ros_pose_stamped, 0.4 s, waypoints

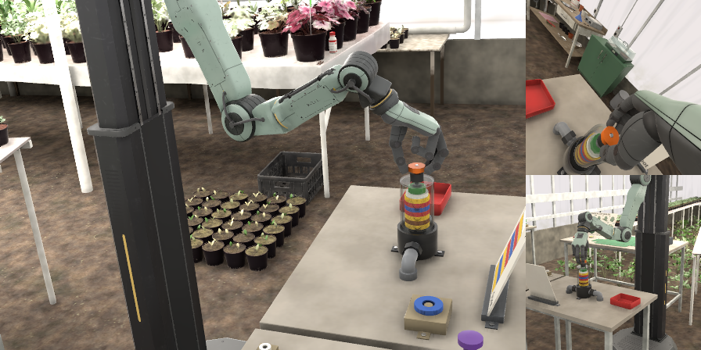R 658 -43 221, 0 0 -100, 93 35 0, 33, tips 21 28 149, 32 81 150, 8 79 149, -13 51 68. Base. Camera 974 -1481 815, -41 83 -37, 91 40 -9
pose: {position: {x: 0.6576, y: -0.0428, z: 0.2205}, orientation: {x: 0.568, y: 0.823, z: 0.000, w: 0.001}}
gripper: {position: 0.0331}
thumb: {thumb_x: 0.0215, thumb_y: 0.0280, thumb_z: 0.1489}
index: {index_x: 0.0320, index_y: 0.0814, index_z: 0.1497}
middle: {middle_x: 0.0083, middle_y: 0.0792, middle_z: 0.1492}
ring: {ring_x: -0.0135, ring_y: 0.0509, ring_z: 0.0679}
base: {forward: 0.0000, left: 0.0000, turn_left: 0.000}

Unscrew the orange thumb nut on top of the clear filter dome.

pose: {position: {x: 0.6709, y: -0.0539, z: 0.2180}, orientation: {x: 0.568, y: 0.823, z: 0.000, w: 0.001}}
gripper: {position: 0.0595}
thumb: {thumb_x: 0.0202, thumb_y: 0.0150, thumb_z: 0.1488}
index: {index_x: 0.0306, index_y: 0.0957, index_z: 0.1498}
middle: {middle_x: 0.0083, middle_y: 0.0955, middle_z: 0.1493}
ring: {ring_x: -0.0134, ring_y: 0.0494, ring_z: 0.0761}
